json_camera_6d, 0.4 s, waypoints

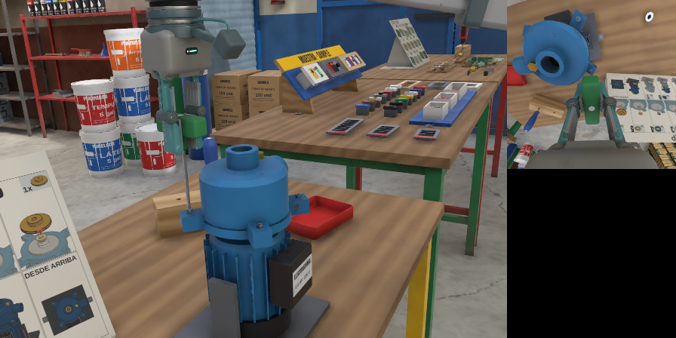R -89 -38 606, 2 95 32, -66 25 -71, 20. Base. Camera 451, -5 -95 -31
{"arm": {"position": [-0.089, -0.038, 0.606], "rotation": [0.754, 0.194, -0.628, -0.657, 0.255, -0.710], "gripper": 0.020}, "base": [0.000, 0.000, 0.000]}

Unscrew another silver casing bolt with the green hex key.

{"arm": {"position": [-0.089, -0.038, 0.609], "rotation": [0.930, -0.136, 0.343, 0.367, 0.262, -0.892], "gripper": 0.011}, "base": [0.000, 0.000, 0.000]}
